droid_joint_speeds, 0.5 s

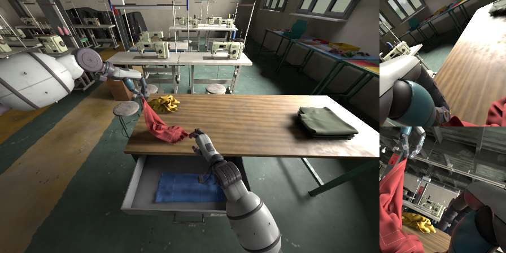R joints 13 16 -20 127 5 -29 16, 610 -21 924, 64 38 -67, 67 17 73, 40, tips 21 28 153, 30 88 155, 6 88 154. L joints 99 60 -74 97 97 -50 -17, 782 257 1113, 13 -14 -98, -65 73 -19, 0, tips 23 -56 152, 27 -69 154, 9 -57 153. Torso joints 499. Base. Head 0 45. Camera 184 0 1470, 71 0 -71, 0 -100 0

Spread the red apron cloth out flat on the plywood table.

[-0.07, -0.13, 0.07, 0.06, -0.10, -0.07, 0.06, 0.66, 0.000, 0.000, 0.000, 0.000, 0.000, 0.000, 0.000, 0.000, 0.000, 0.11, 0.01, 0.10, 0.12, -0.14, 0.07, 0.35, 1.00, 0.000, 0.000, 0.000, 0.000, 0.000, 0.000, 0.000, 0.000, 0.000, 0.001, 0.000, 0.000, 0.000, 0.00, 0.00]
